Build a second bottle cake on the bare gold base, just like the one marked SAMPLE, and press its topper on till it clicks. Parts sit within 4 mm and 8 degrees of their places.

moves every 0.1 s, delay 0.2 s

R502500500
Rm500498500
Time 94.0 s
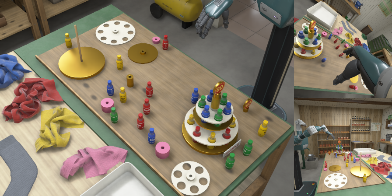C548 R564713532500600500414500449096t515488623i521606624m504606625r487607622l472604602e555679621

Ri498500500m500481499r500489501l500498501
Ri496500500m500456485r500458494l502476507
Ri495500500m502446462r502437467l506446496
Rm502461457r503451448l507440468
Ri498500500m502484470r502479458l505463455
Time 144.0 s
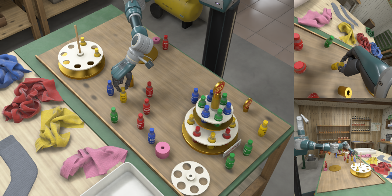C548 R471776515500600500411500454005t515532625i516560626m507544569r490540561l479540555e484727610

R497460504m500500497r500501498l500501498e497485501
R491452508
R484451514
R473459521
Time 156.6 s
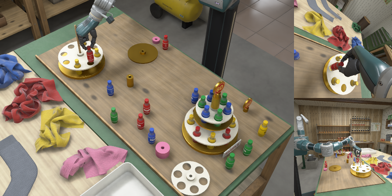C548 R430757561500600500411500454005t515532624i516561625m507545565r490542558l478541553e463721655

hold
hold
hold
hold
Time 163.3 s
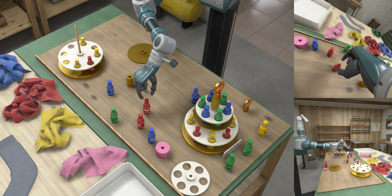C548 R497769498508598484411500454018t515523624i515571626m506543574r490540566l479539559e496728598

hold
R501503500
R501506500
R501510501
R501512501t500503500i500496500
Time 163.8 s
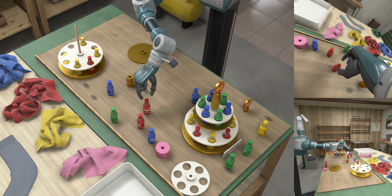C548 R497770498508598484411500454018t515523624i515571626m506543574r490540566l479539559e496728598

R501512501t500505500i500494500
R501510500t500505500i500494500
R501508500t500505500i500493500
R501505501t500504500i500493500
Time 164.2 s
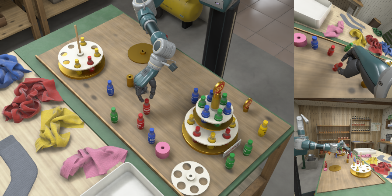C548 R497775498508598484411500454012t515528624i515565626m506543574r490540566l479539559e496730599

R501502501t500504500i501493500
Rt500502500i500498499
Rt500504499i501494498
Rt500507498i501492497m500500497r500500497l500500497
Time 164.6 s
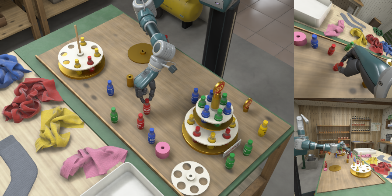C548 R496776498508598484411500454006t515530625i516560626m506543574r490540566l479539559e496731599

hold
Rt500507498m500500497r500500497
Rt501507498i501493498m500500497r500500497l501501498
R501494502m500500497l501501498
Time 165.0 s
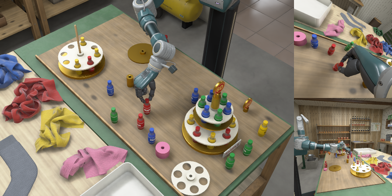C548 R496776498508598484411500454006t515531624i516559625m506543571r490540563l479539557e496731599

R499487505
R492478513m500500497r500501498l500500498
R486472522
R479469532
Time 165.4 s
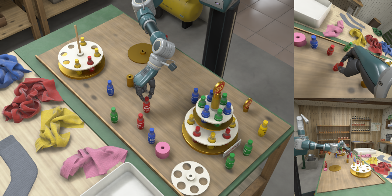C548 R495772500508598484411500454006t515531624i516559626m506544568r490540560l479540554e493729601

R475469538500501500500m500501498r499501499l500501499
R473472542e471495534
R472476543501501500500e473496537
R471479544501501500500
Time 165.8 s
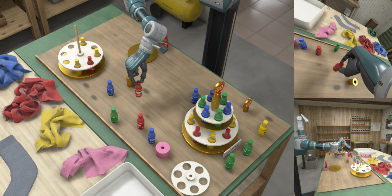C548 R486761513507598484411499455006t515531624i516559626m506544566r490541559l479541553e483725610

R471480544501502500500
R471483545
R470485545500501500500
R470488546500501500500
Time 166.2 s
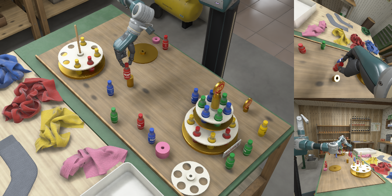C548 R472751533507598484410499457006t515531624i516559626m506545565r490542559l478541553e470722630

R470491547500502499500
R469493547
R469495546501501500500
R470495546501501500500
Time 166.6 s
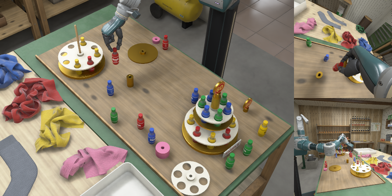C548 R458748553507598483409500459006t515531624i516559626m506545565r490542559l478541553e464721651

R470497547501502500500
R469499547
R469501547500501500500
R471506545500501500500
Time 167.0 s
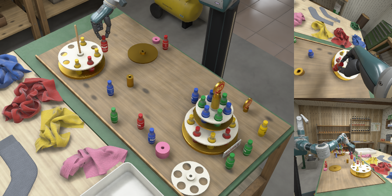C548 R444747572507598484408500461006t515531624i516559626m506545565r490542559l478541553e463720670

R474512541
R481520529
R489524517500501501500
R496521507
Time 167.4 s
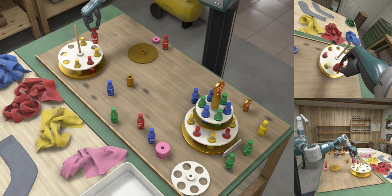C548 R433752589507598484408500462006t515531624i516559626m506545565r490542559l478541553e466720687

R500514503
R502507501
Rt502507498r500501499
hold
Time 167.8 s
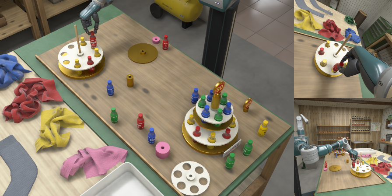C548 R431759590506598484407500462006t515531624i516559626m506545565r490542559l478541553e466722689

hold
hold
hold
hold
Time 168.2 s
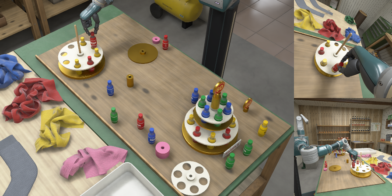C548 R432759590506599484407500462006t516531624i516559626m506545565r490542558l478541553e466722689

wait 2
R501499500
hold
R501500500
R501502501
R501503501
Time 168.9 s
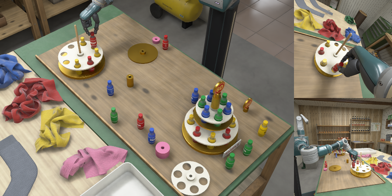C548 R431759590506598484407500462006t516531624i516559626m506545565r490542558l478541553e466722689

R501504501
R502504500
R502505500
R502505500
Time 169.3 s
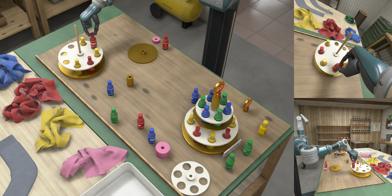C548 R431761591506598484407500462006t516531624i516559626m506545565r490542558l478541553e467722689

R501505500
R501504500
R502504500
R502504500
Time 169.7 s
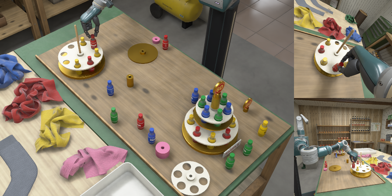C548 R431763591506599484407500462006t516531624i516559626m506545565r490542558l478541553e467723690

R501505500
R501505500
R502505500
R502504500
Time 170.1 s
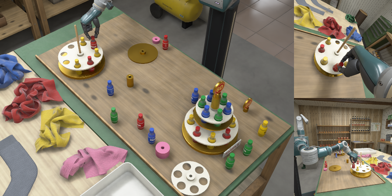C548 R431766590506599484407500463006t516531624i516559626m506545565r490542558l478541553e467723690

R502504500
R501505500
R501505500
R501505500
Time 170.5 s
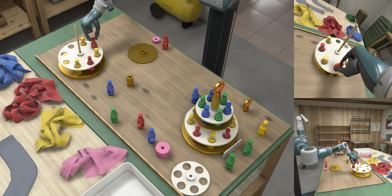C548 R431768590506599484407500462006t516531624i516559626m506545565r490542558l478541553e467724690

R502505500
R502505500
R501505500
R501504500t500504499i500497499
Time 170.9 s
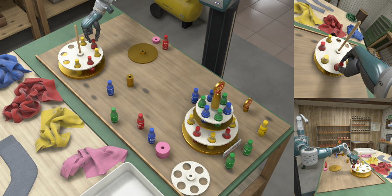C548 R432770590506599484407500462006t516531624i516559626m506545565r490542558l478541553e467725690

Rt499500500i500499500
Rt500499500i500501500
Rt501498500i500501500
Rt501498500i500502500
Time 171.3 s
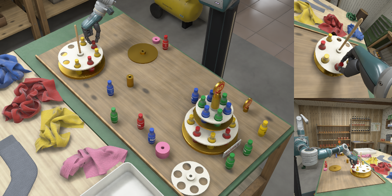C548 R431772590506599484407500462008t515530624i515560626m506545565r490542558l478541553e467725690

Rt500497500i499503500
Rt499493500i499509500m500499503r500499502l500499502
Rt500495500m500499505r500499504l500498503
Rt500498500m500501504l500499502
Rm500501504r500500504l500500502
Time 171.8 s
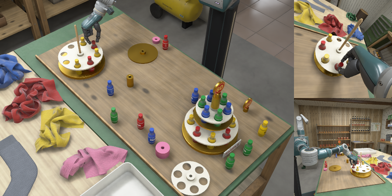C548 R431772590506599484407500462014t515526624i515565626m506544566r490542558l478541553e467725690

R502499500m500500502r500500502
R503495497m500500502r500500502l501500502
R506490491m500500502r500500502
R511485480l500500502
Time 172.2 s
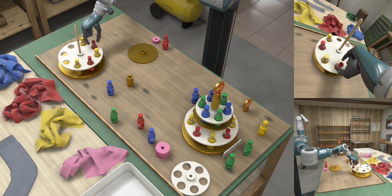C548 R432772590506599484407500463019t515524624i515570626m507544571r490541563l478540556e467725689

R517483470l500500502
R521483461499499499500m500500501r500499501
R524484456497499499500
R525488454496499499500m500499501l501499501
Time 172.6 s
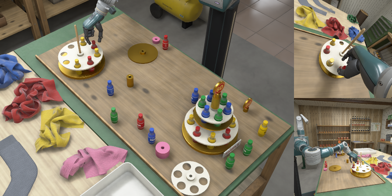C548 R435766583506598484407500462019t515524624i515570626m507544573r490541565l478540559e465726683

R525492454496499498500
R525499453496499498500
R526504453495499498500
R526508453495499498500
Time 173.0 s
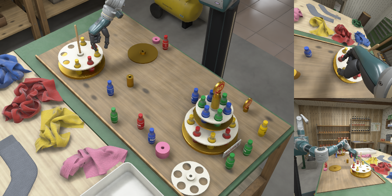C548 R446761561510597479408500461018t515524624i515570626m507543574r490540566l479539560e464728662

R525508454495499498500
R525507454495498499500
R525504453494498499500
R526501453494499498500
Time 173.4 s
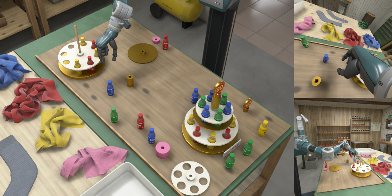C548 R457765541513595473409501459018t515524624i515570626m507543574r490540566l479539560e467732645

R526498453495499498500
R525496453495499498500
R525495453495499498500
R525495453495499498500
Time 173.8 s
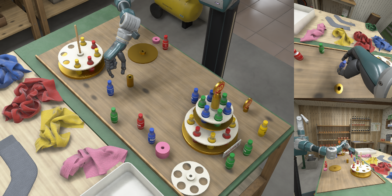C548 R466765524516593467410500457018t515524624i515570626m507543574r490540566l479539560e471733633

R526495453495499498500
R526496454495499498500
R525497454495499499500
R524500455496499499500
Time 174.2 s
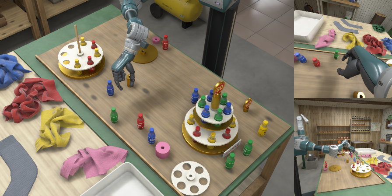C548 R477763504520590461410501456018t515524624i515570626m507543574r490540566l479539560e480732616

R523504459497499499500
R518510467
R513513477498500500500
R507512489
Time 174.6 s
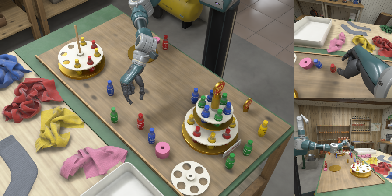C548 R488764483523587457411501454018t515524624i515570626m507543574r490540566l479539560e497730598

R503509497
R500504500
hold
R501500501
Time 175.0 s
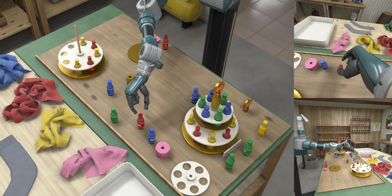C548 R490768478523587456411500454018t515524624i515570626m507543574r490540566l479539560e501730595

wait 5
R501500502
hold
hold
hold
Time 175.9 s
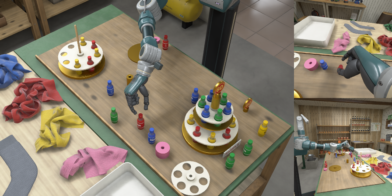C548 R490769478523587456411500454018t515524624i515570626m507543574r490540566l479539560e501731595

R501502501
R501506501
R501510501
R501511500t499503500i500495500e503500498
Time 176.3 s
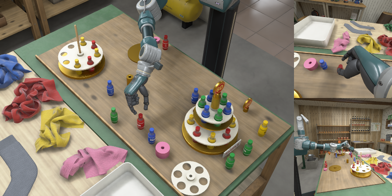C548 R490770478523587456411500454018t515524624i515570626m507543574r490540566l479539560e501731595

R501511500t500505500i501493500e503498497
R501509501t500505500i501493500e502499498
R502508501t500504500i501493500e503500498
R501505501t500504500i501493500e503500497
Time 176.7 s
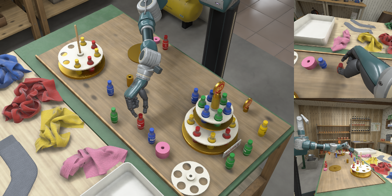C548 R490775478523587456411500454011t515528624i516564626m507543574r490540566l479539560e501731595

R501502501t500504500i501493500e502498497
Rt500500499i500497499e502500497
Rt500504498i500493497m500500499r500500499l500500499
R502500501t500507498i500493497m500500497r500500497l500500497
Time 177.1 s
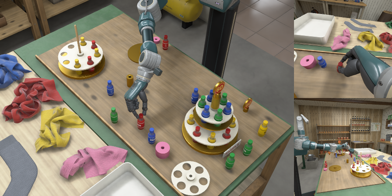C548 R490777478523587456411500454007t515530625i516559627m507543574r490540566l479539560e501731595

Ri501494498l501500497
Rm500500497r500500497
R501498501m500500497r500500497l501501497
R500494502m500500497
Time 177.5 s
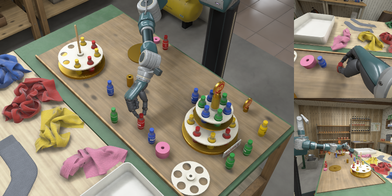C548 R490777478523587456411500454006t515530624i516558625m507543571r490540563l479539557e501731595

R498487504m500500497r500500497
R491479511m500500497r500501498l500501498
R482472520
R473470528
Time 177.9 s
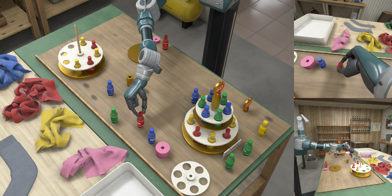C548 R488772480523587456411500454006t515530624i516558625m507544567r490540560l479540554e498730597

R468472533m500501499r499501499
R466474535
R465477536
R464480537
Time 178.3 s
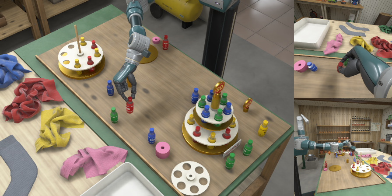C548 R477762491523587455411500454006t515530624i516558625m507544566r490541559l479541553e487726606

R463481538
R463483538
R463486538
R463489538
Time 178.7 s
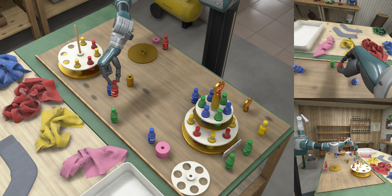C548 R459753508523587455411500454006t515530624i516558625m507545565r490541559l479541553e473722624

R462489539
R461491539
R461493539
R462495539
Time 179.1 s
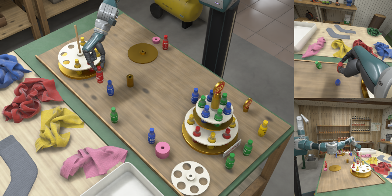C548 R442749524523587456411500454006t515530624i516558625m507545565r490541559l479541553e467721638

R462495539
R462496539
R461497540
R461499540
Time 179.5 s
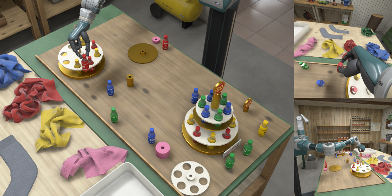C548 R425747540523587456411500454006t515530624i516558625m507545565r490541559l479541553e464721650

R461501539
R464506537500500501500
R468512534
R477519525
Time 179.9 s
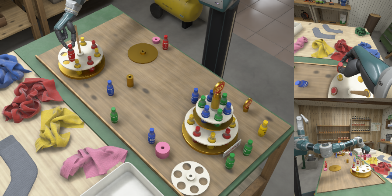C548 R410748554523587456411500454006t515530624i516558625m507545565r490541559l479541553e463721657

R487524515
R496521506t502507498
R500513502
R502505501
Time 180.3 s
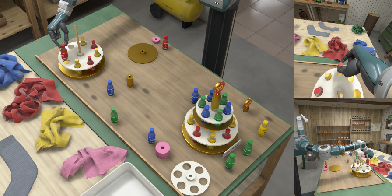C548 R400756563523587456411500454006t515530624i516558625m507545565r490541559l479541553e463724661

hold
R502499500
hold
hold
